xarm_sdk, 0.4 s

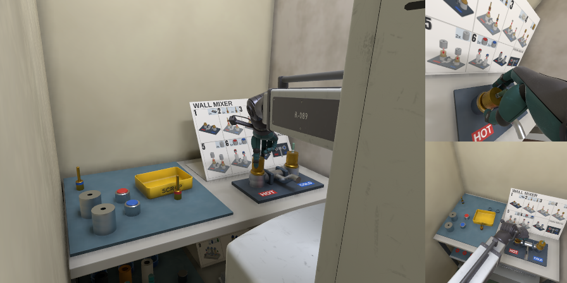R 639 -165 99, 0 2 -100, 74 -67 -1, 53, tips 15 14 122, 24 81 123, 6 82 122, -9 31 78, -18 32 69. Base. Camera -147 353 433, 88 -39 -28, -40 -92 2
arm.set_servo_cartesian([638.8, -165.2, 99.3, -179.2, -0.9, 48.0])
arm.set_gripper_position(481)
arm.move_thumb(15.0, 13.7, 121.9)
arm.move_index(24.2, 81.2, 123.2)
arm.move_middle(5.8, 81.5, 122.5)
arm.move_ring(-9.1, 31.1, 78.3)
arm.move_little(-17.9, 32.2, 69.5)
base.move(0.0, 0.0, 0.0)

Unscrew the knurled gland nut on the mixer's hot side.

arm.set_servo_cartesian([640.4, -166.3, 100.1, -179.8, -0.3, -3.1])
arm.set_gripper_position(484)
arm.move_thumb(14.9, 12.7, 121.9)
arm.move_index(23.3, 83.2, 123.2)
arm.move_middle(5.8, 82.2, 122.5)
arm.move_ring(-9.2, 30.8, 77.6)
arm.move_little(-17.6, 32.5, 70.4)
